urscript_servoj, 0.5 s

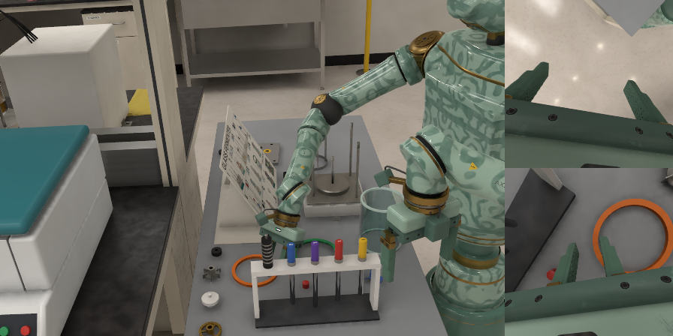R joints 66 20 -94 71 -139 51 15, 557 -60 49, 37 27 -89, 58 -81 -1, 32. L joints 92 70 -72 110 143 -132 9, 411 368 369, 0 1 -100, -99 -17 0, 110. Torso joints 399. Base. Camera 821 1002 982, -18 -85 -50, -97 24 -6
servoj([1.1437, 0.3484, -1.6486, 1.2372, -2.4196, 0.8861, 0.2626]) # right
rq_move(181) # right
servoj([1.6040, 1.2225, -1.2644, 1.9229, 2.4928, -2.3114, 0.1514]) # left
rq_move(0) # left
set_torso([0.399])
set_base([0.000, 0.000, 0.0000])

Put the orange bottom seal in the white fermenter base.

servoj([1.1260, 0.3446, -1.6440, 1.2056, -2.4108, 0.8581, 0.2464]) # right
set_base([0.000, 0.000, -0.0002])
